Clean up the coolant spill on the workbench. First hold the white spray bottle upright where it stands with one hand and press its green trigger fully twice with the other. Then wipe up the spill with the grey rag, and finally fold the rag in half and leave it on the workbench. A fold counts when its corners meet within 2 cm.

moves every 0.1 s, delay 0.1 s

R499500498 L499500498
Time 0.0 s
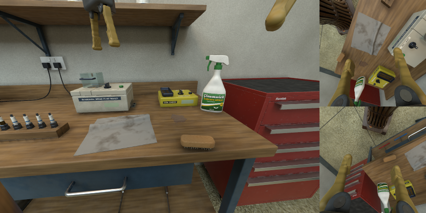C522 R546491280500600500423500563100e587428216 L458489347501600500423501564100e476407276

R499502499 L499502499
R498508499e502517508 L499508499e506517513
R499517499e502526508 L499517499e506526513
R499527499e502535508 L499527498e506534514
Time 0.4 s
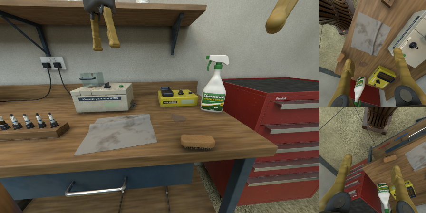C522 R546492280500600500423500563100e587428216 L458490347500600500423500564100e476407276

R499533499e503539509 L498533499e507537515
R498533499e503539509 L498533499e507537515
R498530498e502537508 L499530499e507536514
R498527498e501536507 L499526499e506535512
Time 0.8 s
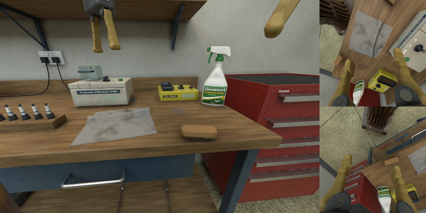C522 R546493281500600500423500564100e588429217 L458491348500600500423501564100e476407277

R499524498e501535506 L499524498e506535511
R499519499e500533506 L499519498e506534510
R499511499
hold
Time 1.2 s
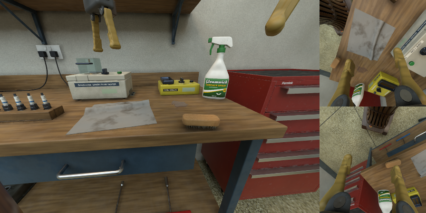C522 R547492281500600500423500563100e587428217 L459490348500600500423501564100e476406277

hold
L498500499
hold
hold
